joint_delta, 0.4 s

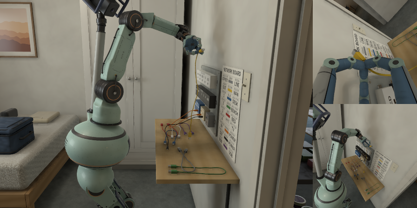R joints -19 8 88 -63 97 -72, 451 -78 1330, 7 -89 -45, -3 45 -89, 0, tips 0 -8 131, 8 2 133, -8 2 133. Torso joints 285. Base. Camera -144 -1226 1344, 29 93 -23, 96 -30 1

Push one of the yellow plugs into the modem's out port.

R501504519502489519501t500509493i481492483m519492483 B500500500
